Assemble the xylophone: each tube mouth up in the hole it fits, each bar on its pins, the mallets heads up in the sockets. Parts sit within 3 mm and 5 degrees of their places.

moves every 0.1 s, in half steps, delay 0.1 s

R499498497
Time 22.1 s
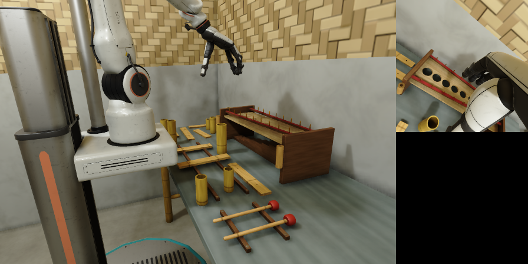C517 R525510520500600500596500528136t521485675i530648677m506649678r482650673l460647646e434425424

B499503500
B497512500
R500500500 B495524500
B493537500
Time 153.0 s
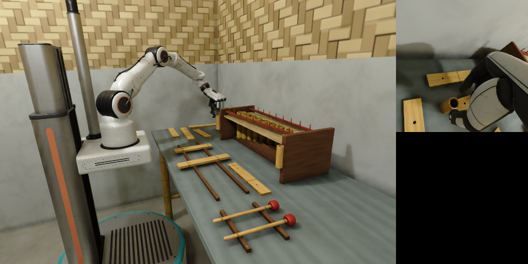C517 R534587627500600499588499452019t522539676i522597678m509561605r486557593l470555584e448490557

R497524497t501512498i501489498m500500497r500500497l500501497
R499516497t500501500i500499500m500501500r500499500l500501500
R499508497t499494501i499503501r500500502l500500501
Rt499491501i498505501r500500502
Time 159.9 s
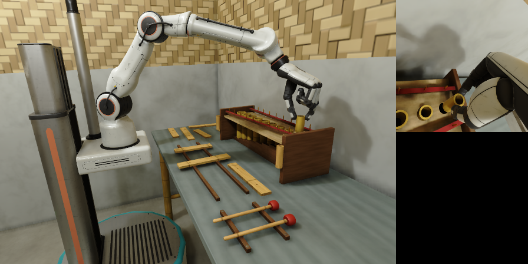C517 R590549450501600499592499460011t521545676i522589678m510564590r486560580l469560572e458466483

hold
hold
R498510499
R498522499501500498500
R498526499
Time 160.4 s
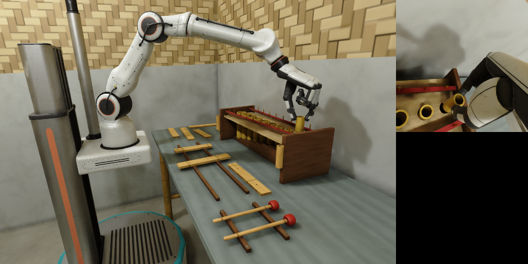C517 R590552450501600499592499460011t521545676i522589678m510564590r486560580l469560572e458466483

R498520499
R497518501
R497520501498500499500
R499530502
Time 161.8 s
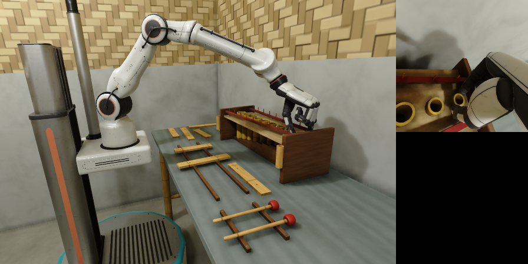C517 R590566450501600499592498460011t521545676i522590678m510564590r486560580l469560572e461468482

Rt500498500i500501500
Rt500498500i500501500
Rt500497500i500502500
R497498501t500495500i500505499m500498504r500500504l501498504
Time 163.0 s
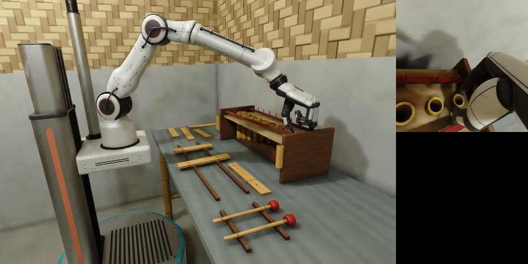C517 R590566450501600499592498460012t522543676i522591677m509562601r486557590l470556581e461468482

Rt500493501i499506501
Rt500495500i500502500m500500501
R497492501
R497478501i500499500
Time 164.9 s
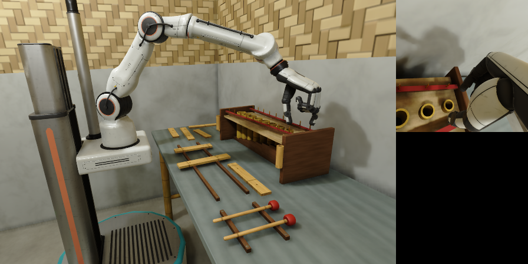C517 R590553450501600499592498460054t521517680i520622681m509562605r486557593l469555584e458466483

Rt500475496
hold
hold
hold
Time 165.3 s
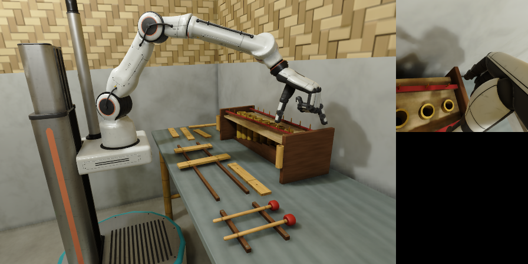C517 R590553450501600499592498460097t521485675i521646677m509562605r486557593l469555584e458466483

hold
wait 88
R499482502t500510501i500494501
R497466501t500516501i500489501
R496444500t500516501i500490500
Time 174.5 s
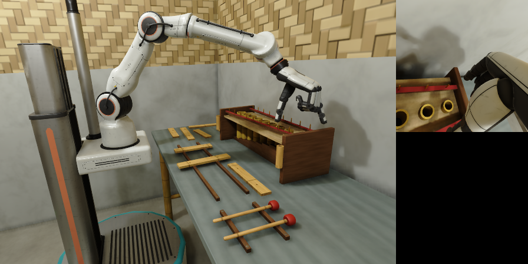C517 R590550450502600499592498460084t521495676i521638679m509562605r486557593l469555584e457465483

R494430499t500513500i500493499
R494408499t500513500i500492499
R489396500t500514500i500489500
R481394498t500512500i500489500
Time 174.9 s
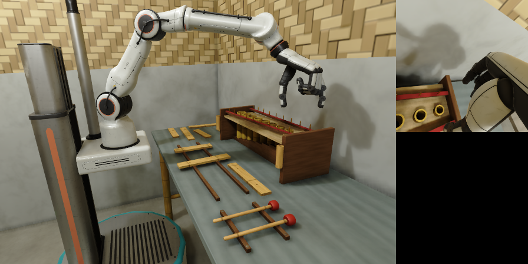C517 R588532450502600499592498460060t521512677i521625678m509562605r486557593l469555584e454463483

R475394498t500510496i500488500
R469400497t500509491i500488495
R465410495t501509484i500488488
R461426494502508501500i502488480
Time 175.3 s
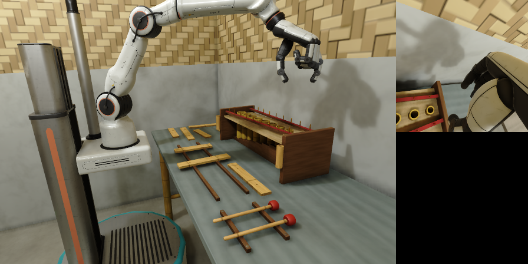C517 R583511449502600499592498460037t522527667i521608672m509562605r486557593l469555584e449460484

R457444494502518501500t501504491i501494487
R446452494501532503500t501504493i501497491
R432458492501544503500t501503495
R413474490501550503500i500499498
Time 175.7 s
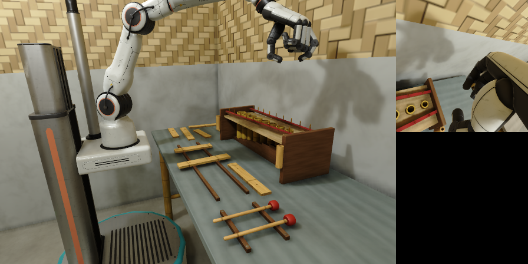C517 R571500448502600500580498440028t523532655i523601656m509562605r486557593l469555584e441456487

R403492488498550504500
R401516487498548504500
R407538487500546504500
R417564490500546504500
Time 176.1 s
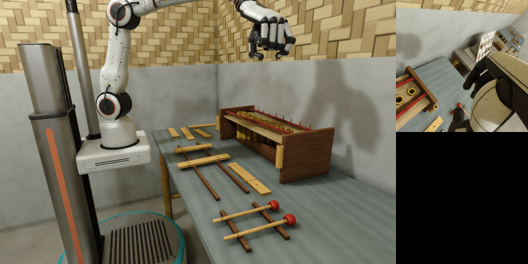C517 R551502445503600500554499416027t524532655i523600656m509562605r486557593l469555584e427451490

R432582492499544506500
R448596494499534506500
R459602495500524504500
R465604495500512504500
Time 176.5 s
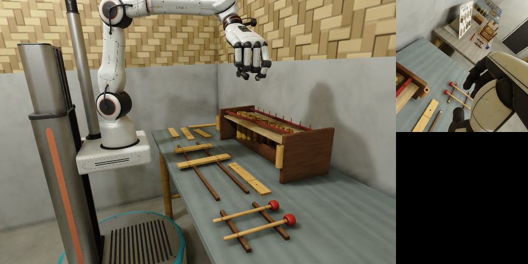C517 R539522444501600500531500405027t524532655i523600656m509562605r486557593l469555584e422450492

R469604495
R475604498
R479606497
R483606499
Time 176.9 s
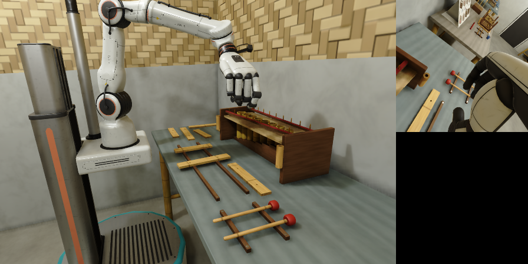C517 R534544443500600500530500404027t524532655i523600656m509562605r486557593l469555584e422450491

R486608498
R487608499
R489602500
R491604500
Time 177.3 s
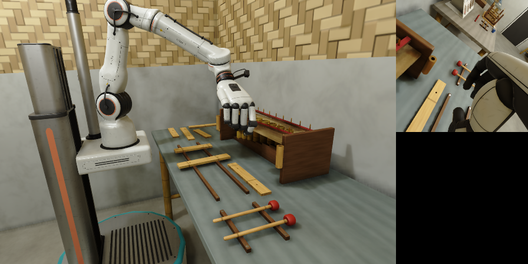C517 R532568443499600500530501404027t524532655i523600656m509562605r486557593l469555584e429452490

R494604499
R494604499
R496602500
R497586501
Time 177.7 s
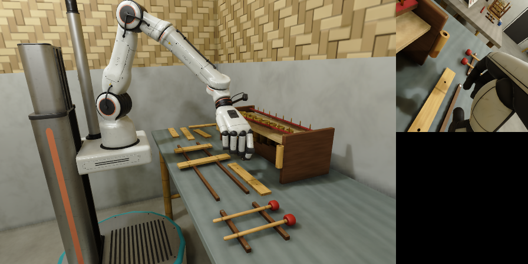C517 R531591443499600501530501404027t524532655i523600656m509562605r486557593l469555584e442456488

R497572501
R498552499
R500532500
R500514500
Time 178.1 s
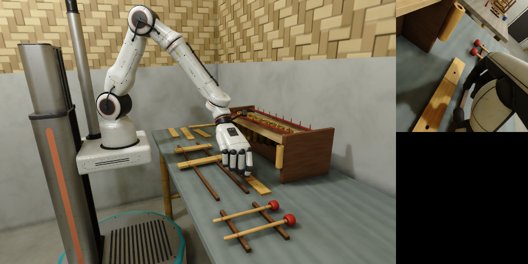C517 R530603443499600501530501404027t524532655i523600656m509562605r486557593l469555584e450460486

hold
hold
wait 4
R499498497
hold
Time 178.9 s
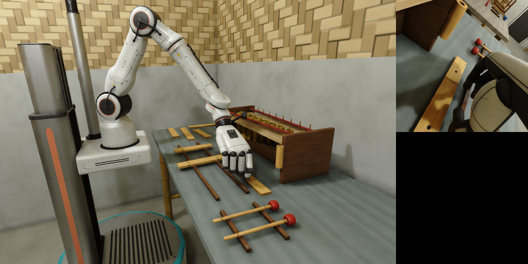C517 R531603443499600500530500404027t524532655i523600656m509562605r486557593l469555584e450461486

hold
hold
R498510504
R498520504
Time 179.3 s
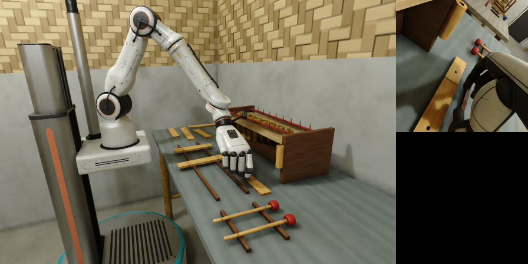C517 R531604443500600500529500404027t524532655i523600656m509562605r486557593l469555584e451461486

R499522502
R502518501499502497500
R509510504
R518504508500500500500
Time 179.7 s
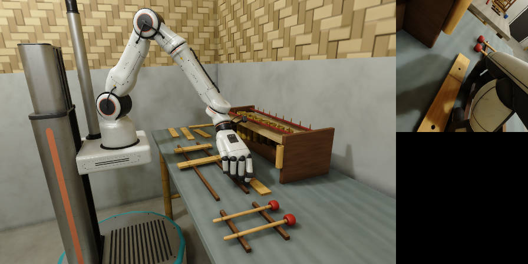C517 R531609443500600500529500404027t524532655i523600656m509562605r486557593l469555584e454463486

R526500510
R529498508t499500501
R526498510t500503500i501496499m500500498r500500498l501501499
R523498508t500507499i501493498m500499495r500500496l501501496
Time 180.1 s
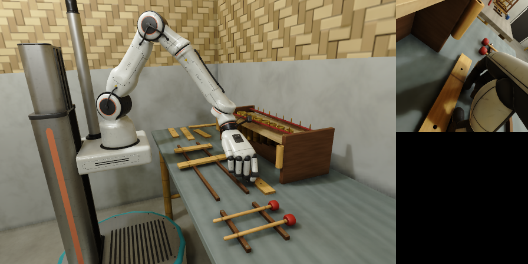C517 R537609445500600500529500404026t523533655i524599656m509562605r486557593l470555584e458465487

R513498506t501508497i501493498r500500496
Rt501503499i500498500m500500495r500500496l501501496
Rt500499500i499502501m500500495r500500496l501501497
Rt500494502i499506502m500501506r500500503l500498504
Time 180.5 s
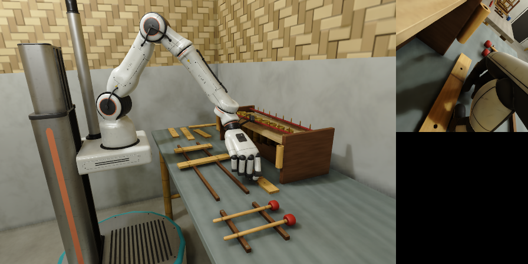C517 R539609446500600500529500404018t524539653i524595655m509561598r486557587l470557579e459466487

Rt499494501i499506501r499501505l500499506
Rt500496501r499501505l500499505
Rt500498500r500500503
R498496499
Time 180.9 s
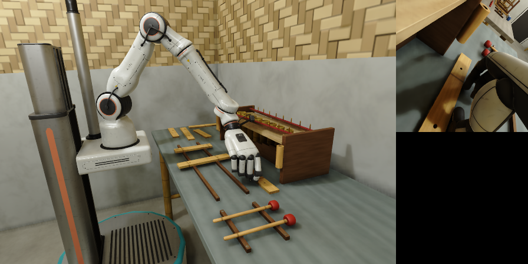C517 R539609446500600500529500404027t523533655i523600656m509562606r486557593l470555585e459466487

R498484499
R500468500
R499448502501498503500
R497438501502496505500t500502500i500498500
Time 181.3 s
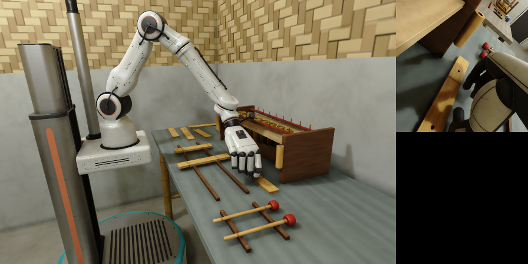C517 R539603446499600500529500404027t523533654i523600656m509562606r486557594l470555585e455463487

R497446501504494506500t500505500m500500499r500500499l500500499
R495464502506494507500t500502500m499500500r499500500l500501500
R497476503507492510500m499500500l501500500
R498482504509490510500m500500501
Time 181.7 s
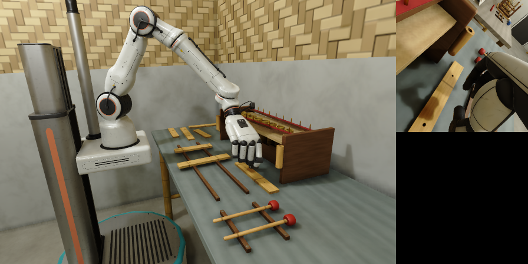C517 R538594446494600503534505406023t523536654i524599656m508562605r486557594l470556585e449460487

R497490503510488511500m501500500
R496496505511486509500
R496500505511486509500
R498502505511486509500
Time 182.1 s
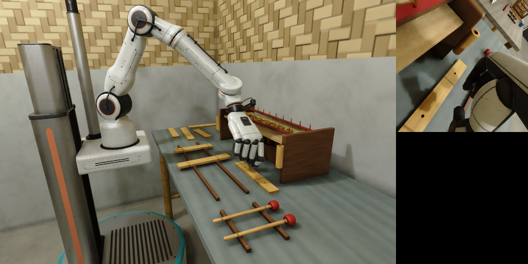C517 R537593448486598510542515411024t523535654i524599656m509562605r485557594l470555585e449460486

R498504505512484507500
R498506505512482507500
R497508507516474507500
R500510511523466508500
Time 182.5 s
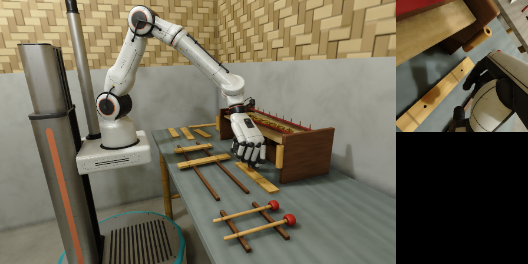C517 R537594450477596517554527420024t523535654i524599656m509562605r485557594l470555585e450461483

R501510512524460506500
R501512512525456502500
R504510511523456497500
R505508509518458493500
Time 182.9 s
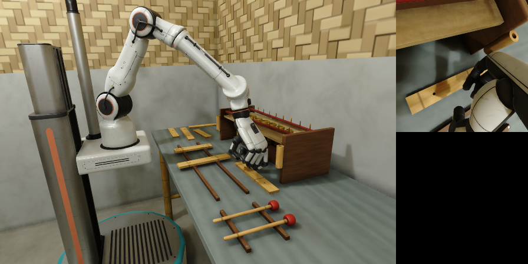C517 R537597452467591524574540447024t523535654i524599656m509562605r485557594l470555585e452463479

R506506507516464489500
R505502504512470488500
R505502504510470487500
R505504504507466484500
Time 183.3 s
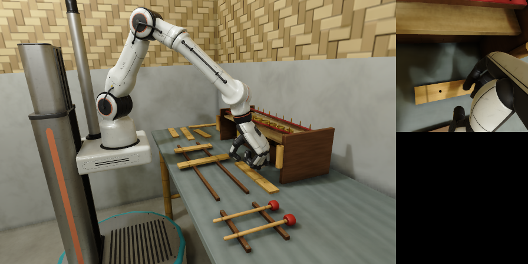C517 R539598454468592523588538472024t523535654i524599656m509562605r485557594l470555585e453464475

R507506503506466481500
R506504501504468480500
R506504501503470479500
R507504499500472480500
